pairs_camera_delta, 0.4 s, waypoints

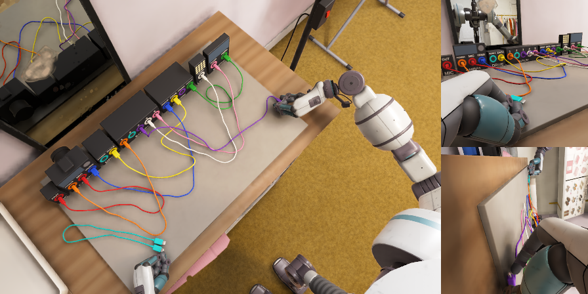R 225 -169 1181, -63 -23 74, -65 68 -35, 10, tips 22 37 153, 23 80 155, 9 54 93. L -187 373 1036, 29 -21 93, 53 85 3, 0, tips 46 -80 126, 29 -56 79, 7 -50 80. Base. Camera 1095, 0 -31 -95

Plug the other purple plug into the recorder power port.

R: position x=+0 y=-1 z=+1 rotation rx=+0.0 ry=+0.2 rz=-0.1 grip=-10 thumb thumb_x=+0 thumb_y=+7 thumb_z=+0 index index_x=+1 index_y=-10 index_z=+0 middle middle_x=+0 middle_y=+0 middle_z=+0 | L: position x=-2 y=+2 z=+11 rotation rx=+0.2 ry=+0.3 rz=-0.1 thumb thumb_x=-8 thumb_y=+0 thumb_z=+1 index index_x=+0 index_y=+0 index_z=+1 middle middle_x=+0 middle_y=+1 middle_z=+1 | base forward=+0 left=+0 turn_left=+0.0
